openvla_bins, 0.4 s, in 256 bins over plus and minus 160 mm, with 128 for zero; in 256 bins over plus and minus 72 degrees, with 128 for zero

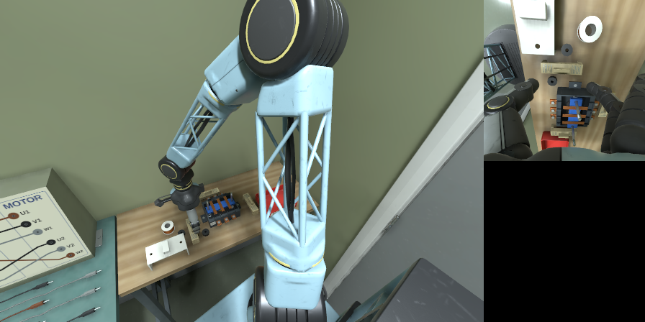R -194 213 806, 0 75 66, -43 -60 68, 91, tips 0 -61 176, 30 125 157, 0 54 178, -30 124 157. Camera 1647, 0 -75 -66

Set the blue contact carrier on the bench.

153 94 129 128 128 128 104 128 136 128 128 128 128 128 116 128 128 128 128
